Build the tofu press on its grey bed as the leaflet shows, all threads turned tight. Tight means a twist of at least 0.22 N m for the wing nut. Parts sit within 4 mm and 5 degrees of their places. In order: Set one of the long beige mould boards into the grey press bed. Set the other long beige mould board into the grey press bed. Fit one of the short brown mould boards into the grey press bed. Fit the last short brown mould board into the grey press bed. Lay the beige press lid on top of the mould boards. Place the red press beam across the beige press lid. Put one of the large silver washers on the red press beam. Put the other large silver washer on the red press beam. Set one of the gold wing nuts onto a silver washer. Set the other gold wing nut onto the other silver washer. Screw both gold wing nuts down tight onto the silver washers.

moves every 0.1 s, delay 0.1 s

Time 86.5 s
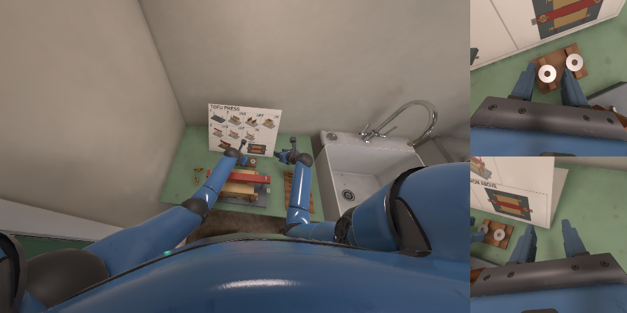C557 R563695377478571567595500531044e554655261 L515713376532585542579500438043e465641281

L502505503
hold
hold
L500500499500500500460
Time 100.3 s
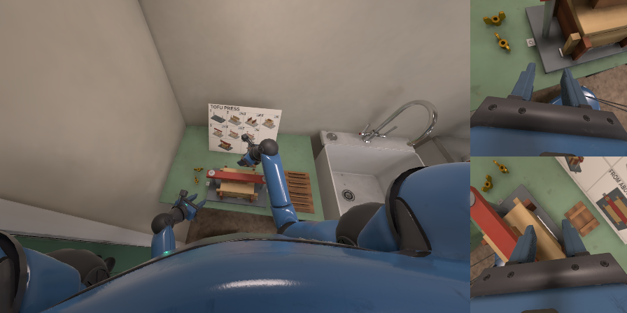C557 R503678355458587527555500584044e547654266 L457695307537570561585501447044e456645195

R453514522502485504500
R452516518503486504500
R452519514503486505500
R452521509502487505500
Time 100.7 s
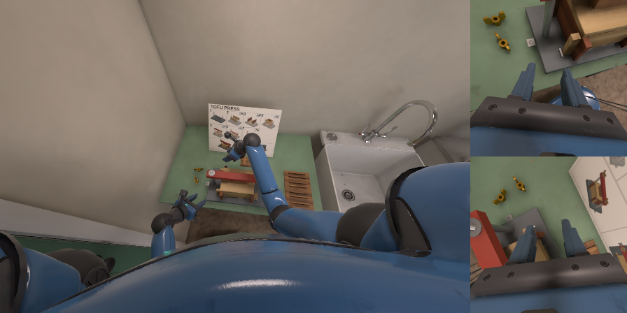C557 R482686363448583519535500594044e541651278 L457695307537570561585501447044e456645195

R452524504502488505500
R453526499502489506500
R455529494501489506500
R459530489501492505500
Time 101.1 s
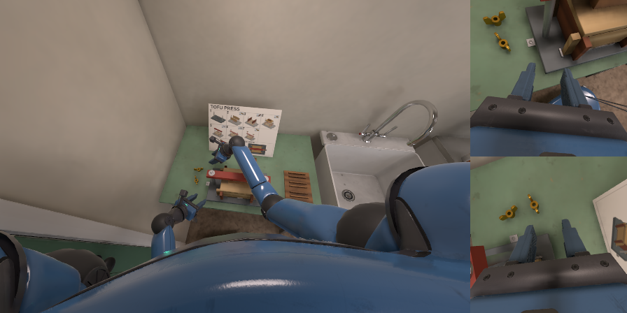C557 R461697363439578510517501598044e534647286 L457695307537570561585501447044e456645195

R465530487501497504500
R473526488501500503500
R483518492
R492511495500501501500
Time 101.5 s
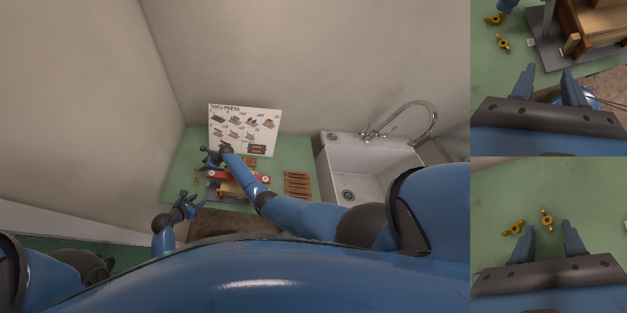C557 R449708358435576509515500599044e529645287 L457695307537570561585501447044e456645195

R497505498
hold
hold
R497504501501501500500
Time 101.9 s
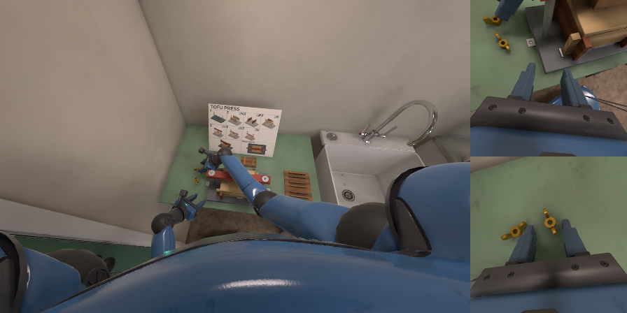C557 R448709358435575510515501599044e528645287 L457695307537570561585501447044e456645195

R493509502
R489512503
R487514503
R489513502
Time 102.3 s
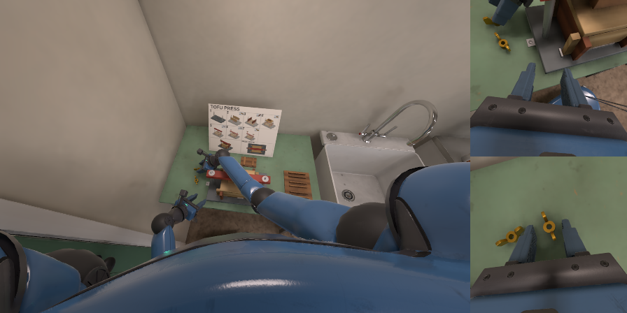C557 R444714359435575511516500599044e524642291 L457695307537570561585501447044e456645195

R492510502500501499500
R496505501
hold
hold
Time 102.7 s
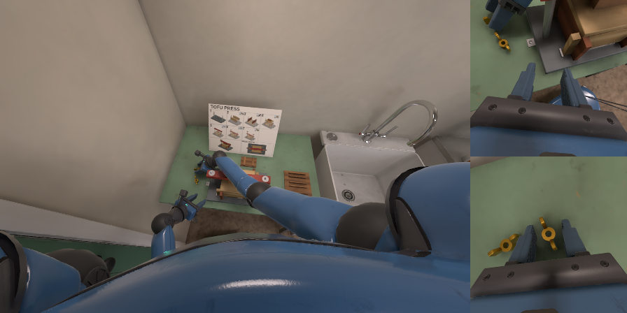C557 R442717359436576511517500599044e522640293 L457695307537570561585501447044e456645195

R500500499500500500460
R500500500500500500460
R500500500500500500460
R500499500500500500464
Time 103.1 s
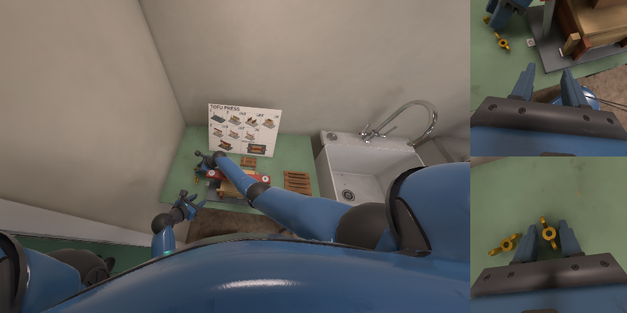C557 R442717359436576511517500599022e522640293 L457695307537570561585501447044e456645195

hold
hold
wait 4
R500498500 L500498500
R500491500e500491501 L500491500e500492501
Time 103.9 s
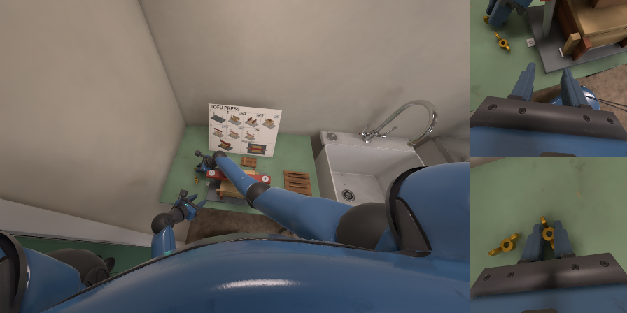C557 R442717359436576511517500599020e522640293 L457695307537570561585501447044e456645195

R500483500e500482501 L500483500e500483500
R500476500e501479500 L500477500e500479500
R500473499e502482497 L500474499e500479500
R500476500e501481498 L500476499e500480500
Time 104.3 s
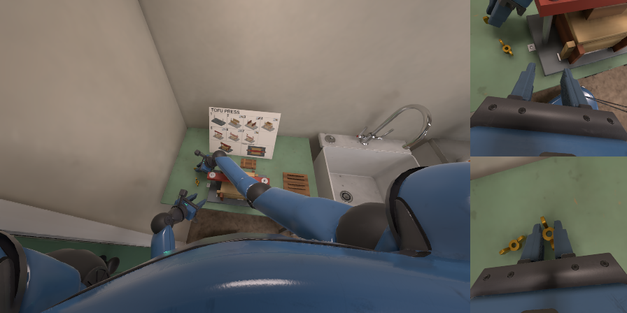C557 R442715359436576511517500599020e522640292 L457694307537570561585501447044e456645195

R500480500e500480500 L501480500e499480500
R500481500e500479501 L501482500e499480501
R500485500e499477503 L500485500e500480501
R500492500e498484503 L499492500e500487501
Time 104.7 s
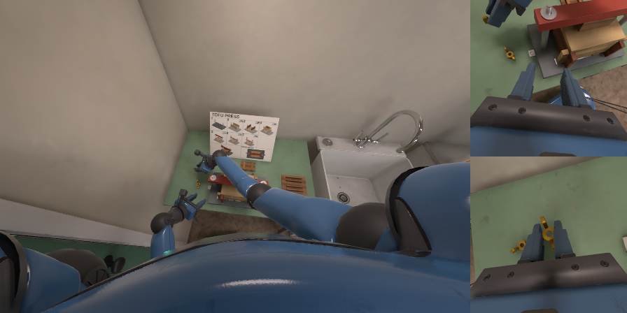C557 R442716359436576511517500599020e522640293 L457695307537570561585501447044e456645195

hold
L500500500
hold
hold
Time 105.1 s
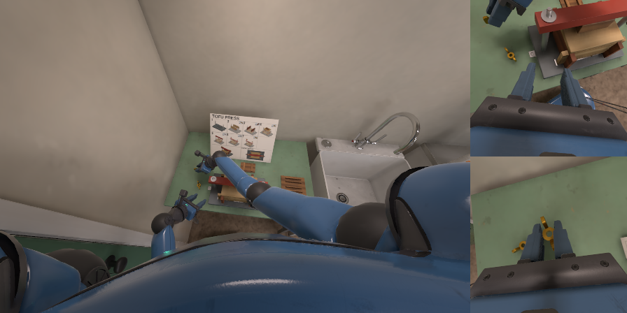C557 R442717359436576511517500599020e522640293 L457695307537570561585501447044e456645195

R505497502 L499503504500505506500
R512493504 L497508509501512513500
R523487505500499500500 L494514515502522521500
R533482503 L492519520501530527500
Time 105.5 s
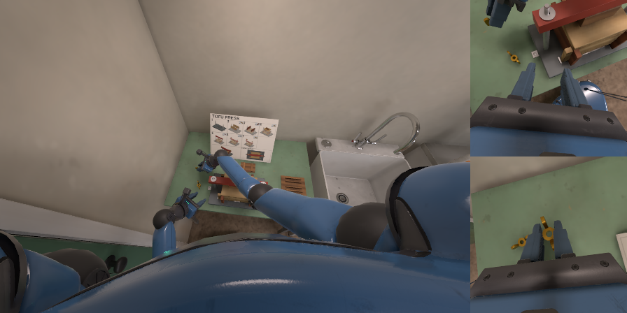C557 R449713361436576511516499599020e526642291 L455700312533578553567520429044e453648201

R543479498500498501500 L491521522501534529500
R549478492 L491520522500536529500
R551477485500498500500 L491520522499538527500
R550478480500498500500 L490520522498539525500
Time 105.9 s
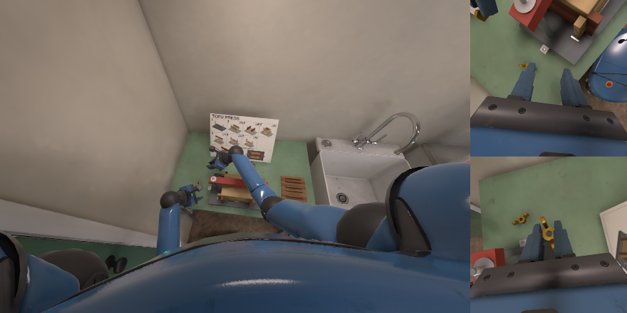C557 R468704358435575510514499599020e539650279 L451709321524589539515536408044e447654219

R549479478500498500500 L490520522497540523500
R548480476499498500500 L490519522495541521500
R547481474499498500500 L490519522494542519500
R547481472500497500500 L490519522493543517500
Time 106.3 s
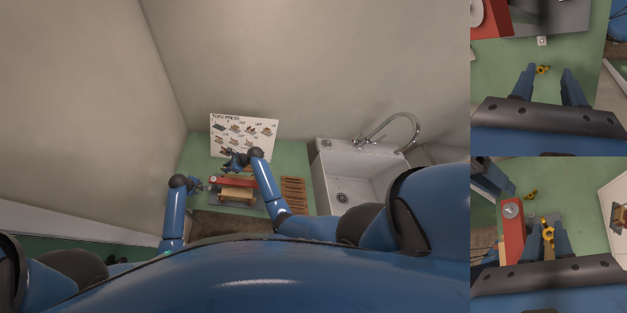C557 R489695347435576508512499599020e548654265 L447718331512597521447524419044e445656239

R546481471 L490519522491543514500
R545481470499498500500 L491518521490541512500
R540483472499498500500 L493513516492533508500
R533485476500498500500 L495508510495522505500
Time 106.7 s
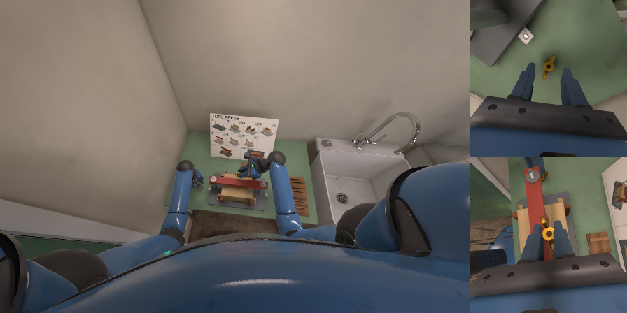C557 R509687335435575506509499600020e551656252 L443725340502600503408503461044e444652259

R523489483 L497504505498511503500
R513494489
R505497495499499500500 L500499499500500500500
R502499499
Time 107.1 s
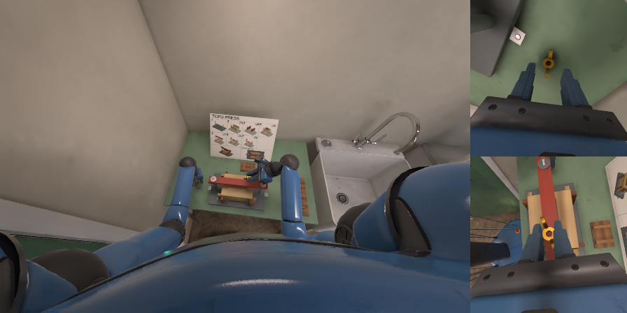C557 R516684330435575505508500600020e551656249 L442726341500600500404500471044e444652263

L500500500
hold
L500501500
L500506499
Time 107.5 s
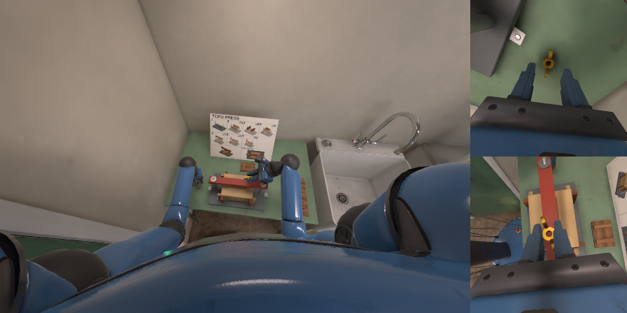C557 R516684330435575505507500600020e551656249 L442727341500600500404500470044e444652262

L501511499500499500500
L501517499
L500520500
L500518500
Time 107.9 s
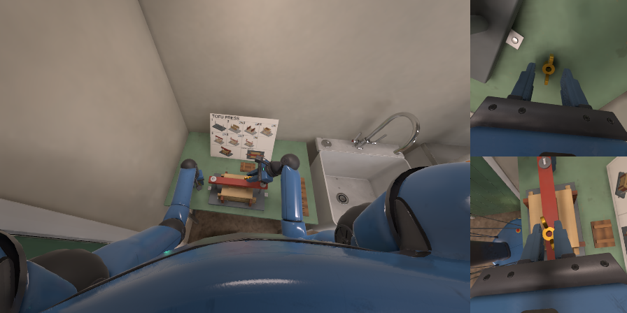C557 R516684330435575505507500600020e551656249 L442734341500600500405500470044e444651264

L500514500
L500508500
hold
hold
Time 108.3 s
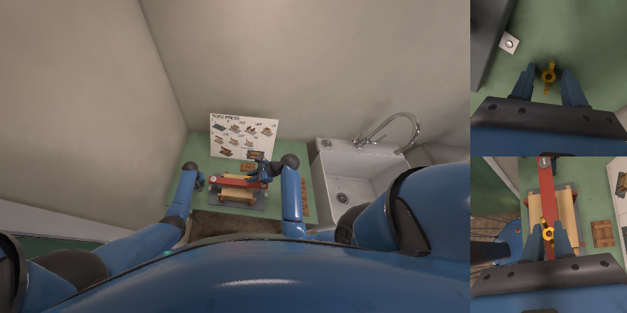C557 R516684330435575505507500600020e551656249 L442738341500600500405500470044e444650266

L500499499500500500460
L500499499499500500460
L500500500500500500460
hold
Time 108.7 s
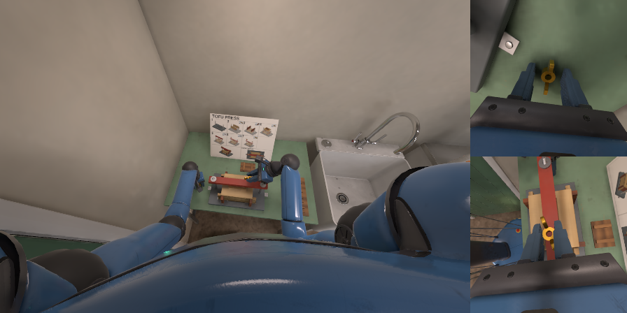C557 R516684330435575505507500600020e551656249 L442738341500600500405500470044e444650266

hold
L500499500500500500469
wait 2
L500499500
R504501499 L500494500
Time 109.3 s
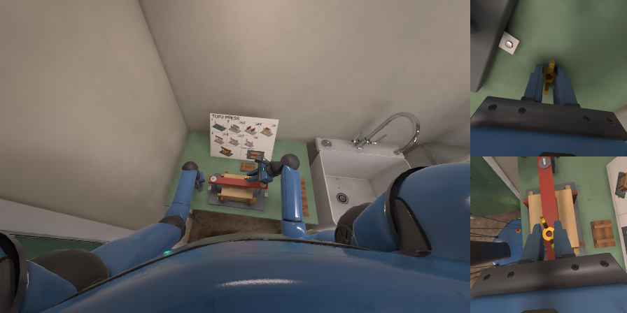C557 R516684330435575505507500600020e551656249 L442738341500600500405500470021e444650266

R510503498500499500500 L500488500
R520507496500497500500 L501479500500502500500
R529510495500495500500 L502471500500505500500
R533511494500495500500 L504462500499508500500
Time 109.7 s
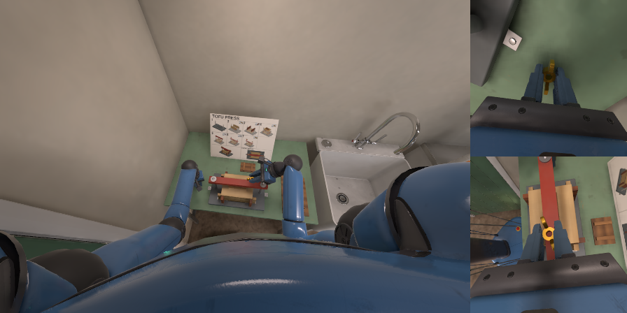C557 R522686329434575503504500600020e551656249 L442731341500600500404500472021e444651263

R532510495500495499500 L507455500499511500500
R524508496 L510453499500512500500
R514505498500498499500 L513454498500512500500
R506502499 L517455496499512500500
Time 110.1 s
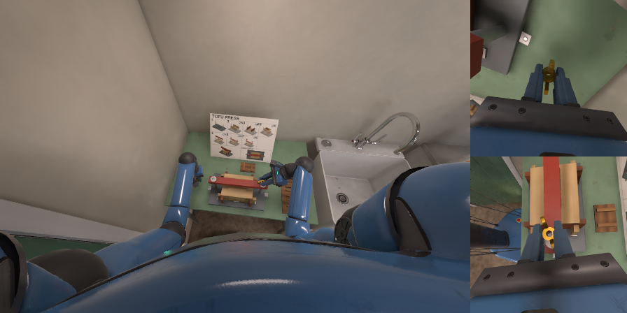C557 R534690327434575499499500600020e551656251 L446711341500600501401500488021e445652260

L521457494499512500500
L528464493499513499500
L533473492500513499500
L535484492500512500500
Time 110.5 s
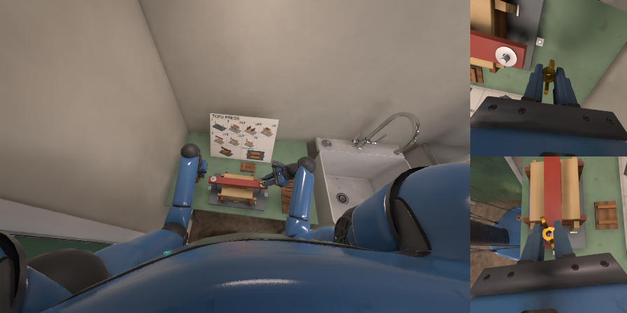C557 R535691327435576499498500600020e552656251 L456694338500600500400500507021e448652260

L534495493499511500500
L525501496500508500500
L514504498500504500500
L505503499
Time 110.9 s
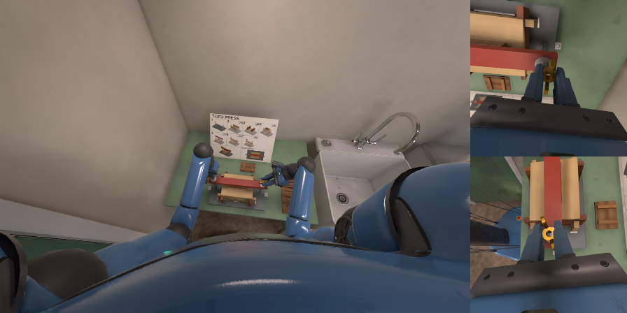C557 R535691327435576499498500600020e551656251 L469692336499600500402499521021e451652260

L501501500500500499500
hold
hold
R500500501500500501500 L500502500
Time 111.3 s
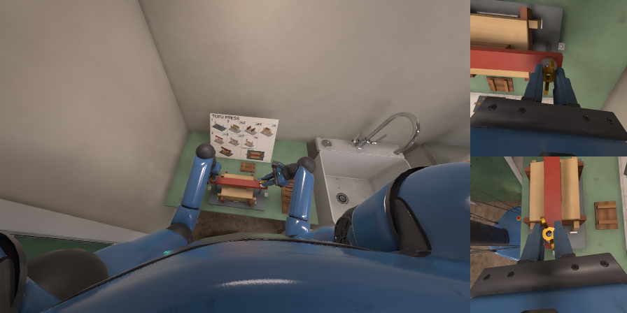C557 R535691327435576499498500600020e552656251 L470693336500600500402500521021e451652260

R500501502500499501500 L500505499
R500502502 L500506499
R499504501 L500507499
R499506500 L500506500
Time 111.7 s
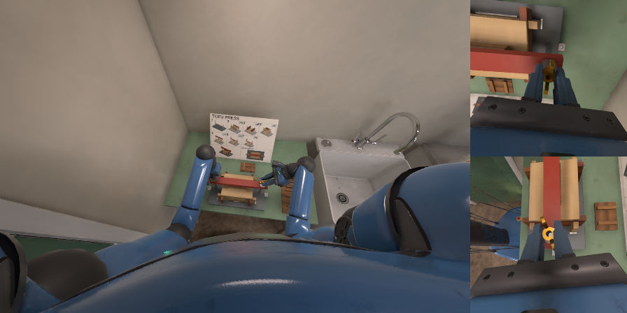C557 R535692328434575498497500600020e552656252 L470695335500600500402500521021e451652259

R500507499 L500504500
R500507499
R500505500
hold
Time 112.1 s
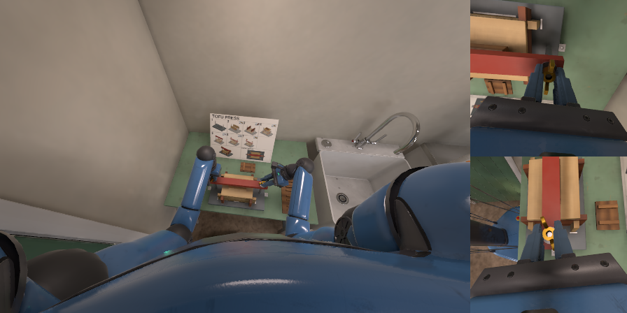C557 R535694328434575498497500600021e552656252 L470697335500600500402500521021e451652259

R500501499 L500500499
hold
L500500500500500501500
hold
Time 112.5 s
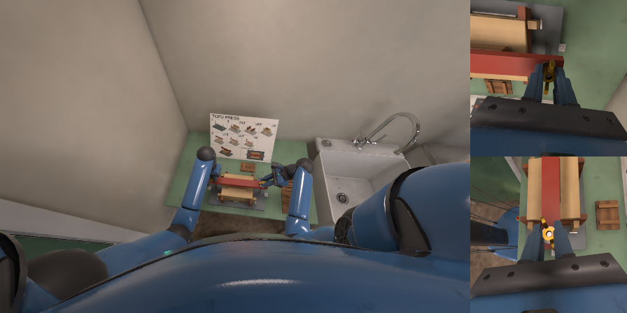C557 R535695328434575498497500600020e552656252 L470697335500600500402500521021e451652259

hold
R500501500500508500500 L500499499500524500500
R500501500500516500500 L500499499500547500500
R500501500500518500500 L500499499500554501500
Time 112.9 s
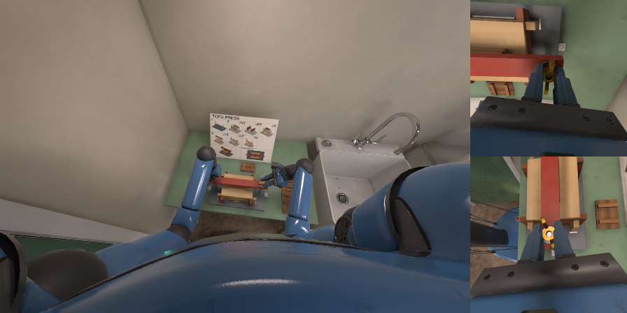C557 R535695328434575503505500600020e550656248 L470697335500600500410500544021e451652259

R500501500500518500500 L501499499500555501500
R500501500500519500500 L501499499500555500500
R501501500500519500500 L501499499500555500500
R501501500500518500500 L501499499500556500500
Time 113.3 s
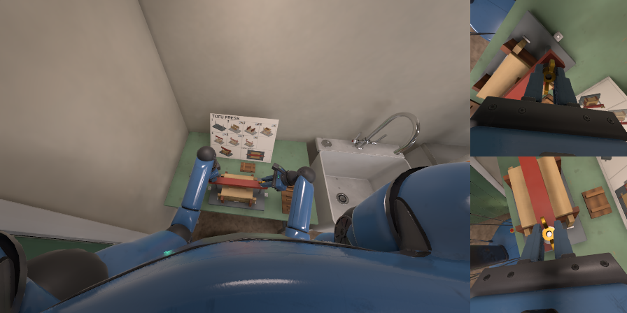C557 R535695328438575522533500595020e547655238 L470697335500600500472500596021e451652259

R501501500500517500536 L501499499499552500535
R500501499500511501500 L501499499500532500500
L501499499500511500500
hold
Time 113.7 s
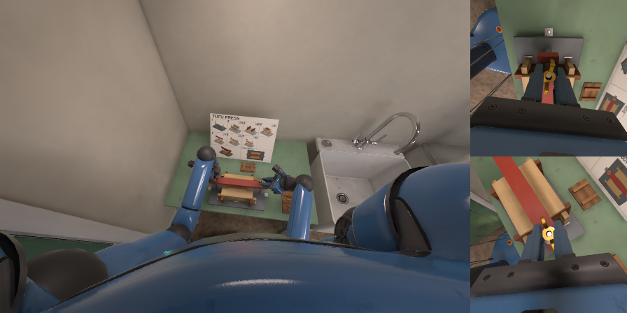C557 R535695328443575533550500586030e546653232 L470697335500600500531500595026e451652259

L500499500
R500499500
R500499500499500498500 L499499501
R500500501496500493500 L498493502
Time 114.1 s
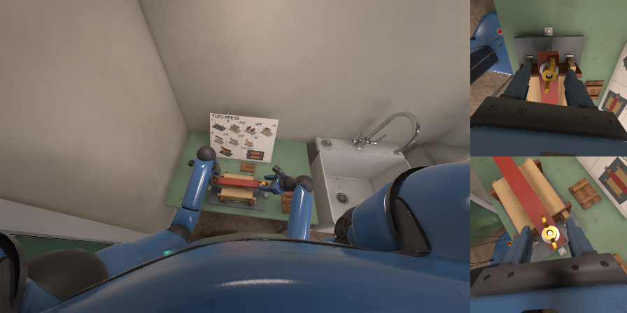C557 R535695328443575533551500586056e546653232 L470697335500600500531500595056e451652259

R500500501492500487500 L496487504
R500499500491500484500 L490490510
R501498500491500484500 L484497516
R501499500490500484500 L486500522500496500500
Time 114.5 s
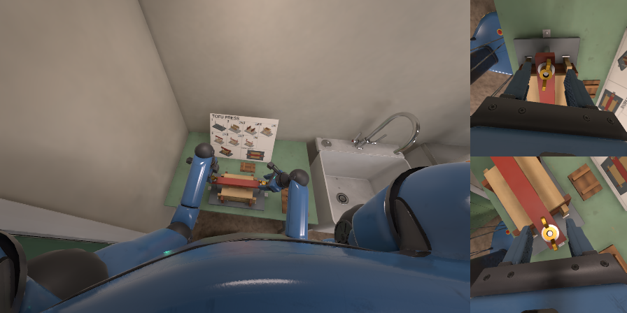C557 R535695329459588524550500586056e550654237 L466693339500600500531500595056e450651263

R501499501490500484500 L493500526500491500500
R501498501490500484500 L505500524500489500500
R501498500490500484500 L516499520501489500500
R501497500491500484500 L524499510501489500500
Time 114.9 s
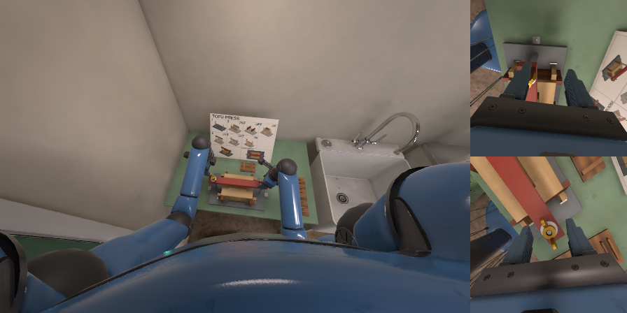C557 R536694329482598510551500586056e552656247 L466693349500600500519500598056e452648272

R500497501491500485500 L527500500500489500500
R494497508494500491500 L525500491500489500500
R488499516498499497500 L520500484500489500500
R492500523500497500500 L509500477500489500500
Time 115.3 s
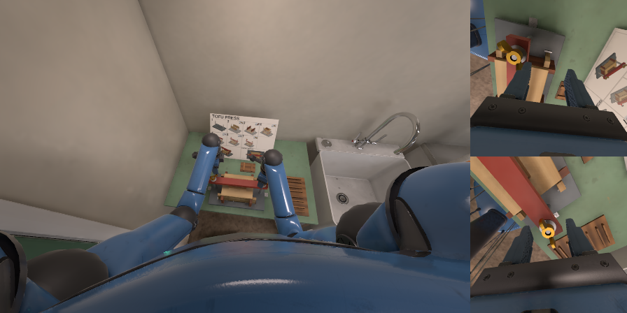C557 R534693331500600500551500586056e550655257 L476693348500600500502500600056e455648271

R501499527500494501500 L497500473500489500500
R512499523500493501500 L484500477500488500500
R521499515501493500500 L474501485500488500500
R526500502501493500500 L468501491500489500500
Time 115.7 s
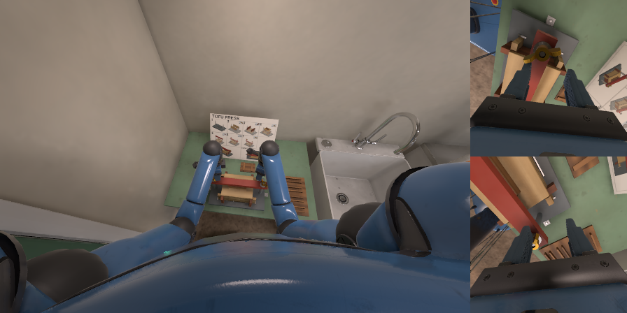C557 R536693341499600500543501590057e549655265 L473693338500600501484499599056e452651262

R527500492500493500500 L467500496499489500500
R523501483500493499500 L472500507499489500500
R516501478500492499500 L479499518500490500500
R503500475500492500500 L491499524500490501500
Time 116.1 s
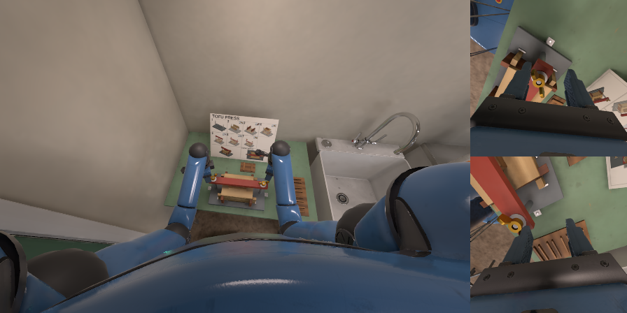C557 R546693337499600500533500594056e551655259 L460694339500600500468500595056e449651263

R490500475500493500500 L502499525500489501500
R478501483500493500500 L514500521501489500500
R470500495500493500500 L522500514501489500500
R467500503500493500500 L525500506500489500500
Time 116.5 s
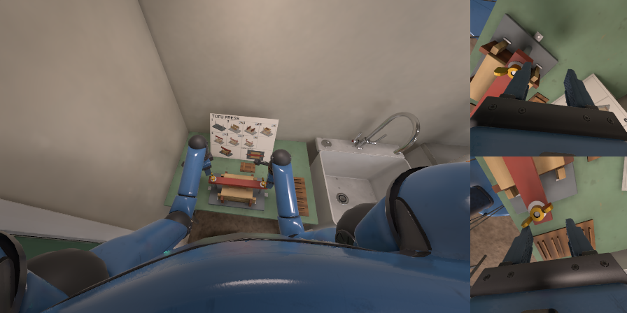C557 R541693329500600501522499597056e551656253 L463694348500600500453500588056e451648271

R468500509499493500500 L525500499500489500500
R478500519499493500500 L520501487500489500500
R489499526500493501500 L512500477501489500500
R503499526501493501500 L499500472500489499500
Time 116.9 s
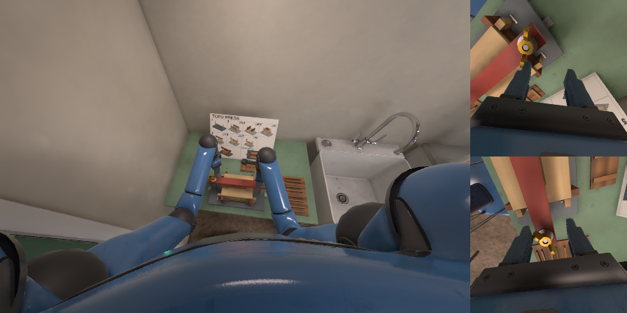C557 R529694336500600500510500599057e549655261 L472694344499600501437499578055e453649268

R515499521501493501500 L487500472500489499500
R524500512500493500500 L479500474500489500500
R528500503500493500500 L475500478499489500500
R527500493500493500500 L472500489499489500500
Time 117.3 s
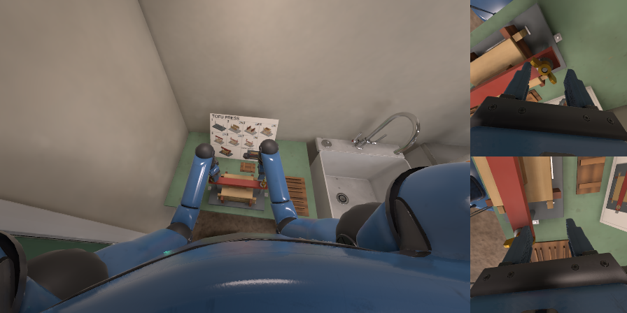C557 R536694342499600500501500600057e549655266 L466694334500600501426499567056e449653257

R523500485500493499500 L473500503500489500500
R512500477501493499500 L479500514500489501500
R500501473500493500500 L488500522500489501500
R485501477500492500500 L500499525500489500500
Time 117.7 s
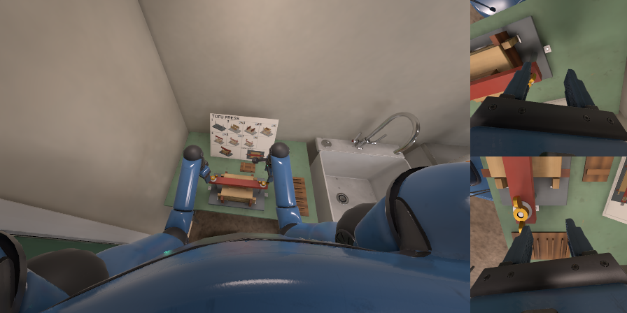C557 R544694335499600501490499599056e551656256 L456694337500600500416500554056e447652260

R474500484500492500500 L509499524500489500500
R469500490499493500500 L517500520500489500500
R468500497499493500500 L522500513501489500500
R472500509500493500500 L524500500501489500500
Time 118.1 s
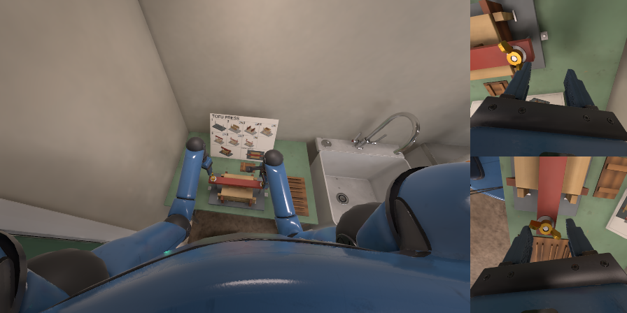C557 R533694329500600500478500598057e551656254 L461694346500600500408500539056e450649269

R480499520500493500500 L523500488500489500500
R493499525500493501500 L515500477500489500500
R506500526500493501500 L505500470500489500500
R517500520501493500500 L497501466500489499500
